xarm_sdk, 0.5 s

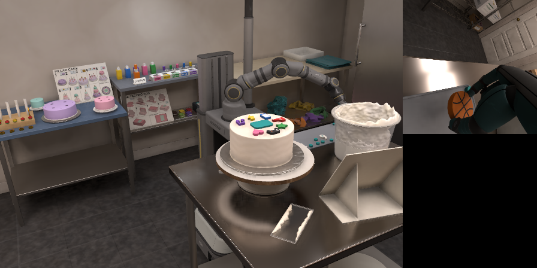R 374 516 54, 10 -16 -98, 84 55 0, 25, tips 13 13 104, 13 64 105, 6 36 56. Base. Camera 1787 -978 895, -83 37 -42, 43 90 -4
arm.set_servo_cartesian([373.7, 515.8, 53.7, -179.9, 11.1, 123.4])
arm.set_gripper_position(259)
arm.move_thumb(13.1, 13.0, 104.3)
arm.move_index(12.6, 63.7, 105.3)
arm.move_middle(5.6, 36.4, 55.8)
base.move(0.0, 0.0, 0.0)

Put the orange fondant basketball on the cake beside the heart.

arm.set_servo_cartesian([373.2, 516.4, 63.3, -179.9, 11.1, 123.4])
arm.set_gripper_position(111)
arm.move_thumb(13.1, 18.5, 103.8)
arm.move_index(12.7, 58.0, 104.6)
arm.move_middle(5.6, 37.4, 54.8)
